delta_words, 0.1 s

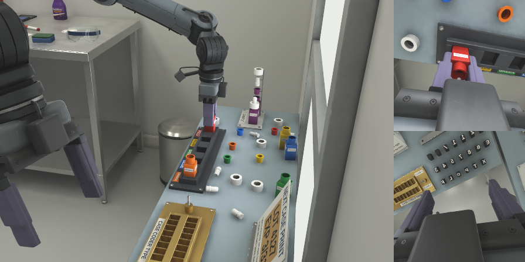R -160 314 398, 30 94 -17, -49 0 -87, 94. L 41 527 1092, 0 100 0, -23 0 -97, 27. Base. Camera 586, 0 46 89, 100 -1 0

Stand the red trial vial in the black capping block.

R right 0 L down 9 close 5 B500500500
